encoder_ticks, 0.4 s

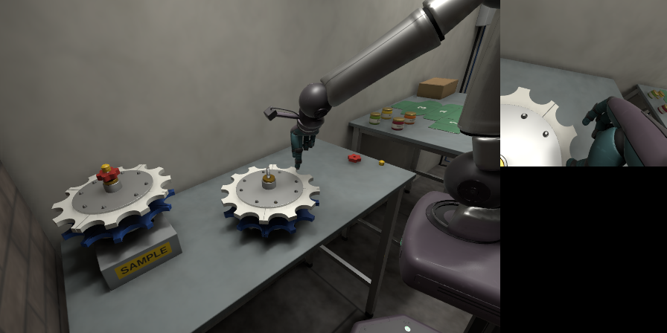R joints 8 8 21 118 -51 47 101, 476 -7 1000, 6 4 -100, 59 -80 0, 37, tips 15 11 125, 15 82 125, 6 44 75, -10 40 66, -21 39 59. Torso joints 646. Base. Camera 128 619 1374, 57 -67 -48, -79 -61 -8
2143,2138,2290,3391,1467,2578,3197,37,15,11,125,15,82,125,6,44,75,-10,40,66,-21,39,59,646,0,0,2048

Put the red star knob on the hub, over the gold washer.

2232,2169,2182,3425,1416,2526,3237,33,15,13,125,15,80,125,6,44,74,-10,40,66,-21,39,59,646,0,0,2048
